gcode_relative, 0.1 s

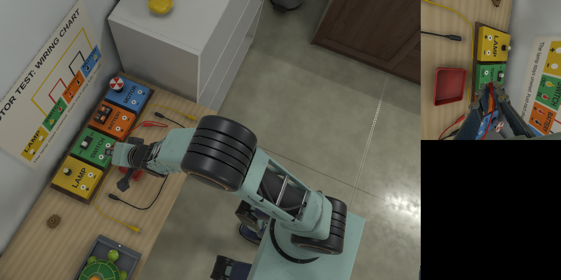R 598 -13 125, 65 -6 -76, 72 36 59, 12. Base. Camera 237 204 1140, 10 -35 -93, -91 -40 5

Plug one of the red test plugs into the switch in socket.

G91 G1 X4.9 Y-4.9 Z-1.8 A-6.3 B0.9 C6.2 S0.0
